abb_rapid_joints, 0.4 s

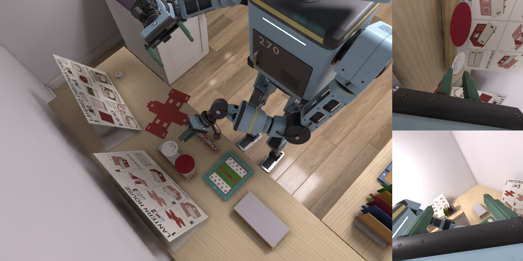R joints 48 48 -8 117 -60 62 -11, 403 -183 1308, 19 98 -7, 92 -21 -32, 110. L joints 38 -4 -60 82 -19 -60 -38, 505 -114 891, 80 -26 -54, 51 -17 84, 22. Torso joints 514. Camera 705 331 1974, -22 -36 -91, -73 68 -10
T_ROB_R: MoveAbsJ [48.5,48.2,-8.0,117.1,-59.5,62.1,-11.2], vmax, fine, tool0;
T_ROB_R: g_MoveTo 110.0;
T_ROB_L: MoveAbsJ [37.8,-3.8,-60.3,82.5,-18.5,-60.2,-38.1], vmax, fine, tool0;
T_ROB_L: g_MoveTo 22.2;
Set_torso [514.3];

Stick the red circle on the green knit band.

T_ROB_R: MoveAbsJ [48.5,48.2,-8.0,117.1,-59.6,62.1,-11.1], vmax, fine, tool0;
T_ROB_L: MoveAbsJ [38.2,-5.7,-60.2,76.3,-19.9,-56.6,-35.9], vmax, fine, tool0;
